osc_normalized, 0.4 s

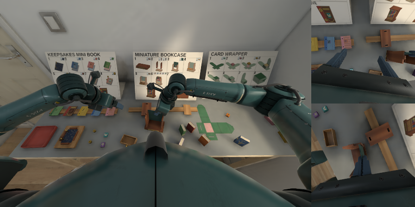R 415 -5 104, 7 34 -94, 98 -21 -1, 2. L 422 210 158, 43 -12 -89, -27 -96 -1, 93. Base. Head 0 50. Camera 107 0 539, 65 0 -76, 0 -100 0

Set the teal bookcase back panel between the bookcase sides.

[-0.001, 0.004, -0.047, 0.000, 0.000, 0.000, 1.00, 0.000, 0.000, 0.000, 0.000, 0.000, 0.000, -0.68, 0.000, 0.000, 0.000, 0.000, 0.000]
